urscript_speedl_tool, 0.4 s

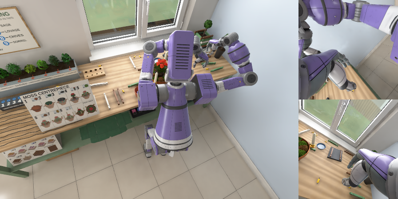R 550 790 979, 0 100 1, -30 -1 95, 22, tips 15 21 124, 15 73 125, 6 43 74, -10 40 66. L 455 816 839, -1 100 0, -99 -1 -16, 60, tips 15 -9 124, 23 -84 126, 7 -85 125, -10 -41 66. Base. Camera 1947, 8 84 53, 100 -9 0

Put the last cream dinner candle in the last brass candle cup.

speedl(in_tool([0.000, 0.000, 0.000, 0.00, 0.00, 0.00]), a=5) # right
rq_move(197) # right
set_thumb([0.000, 0.000, 0.000]) # right
set_index([0.000, 0.000, 0.000]) # right
set_middle([0.000, 0.000, 0.000]) # right
set_ring([0.000, 0.000, 0.000]) # right
speedl(in_tool([0.000, 0.000, 0.001, 0.00, 0.00, 0.00]), a=5) # left
rq_move(95) # left
set_thumb([0.000, 0.000, 0.000]) # left
set_index([0.000, 0.000, 0.000]) # left
set_middle([0.000, 0.000, 0.000]) # left
set_ring([0.000, 0.000, 0.000]) # left
set_base([0.000, 0.000, 0.000])
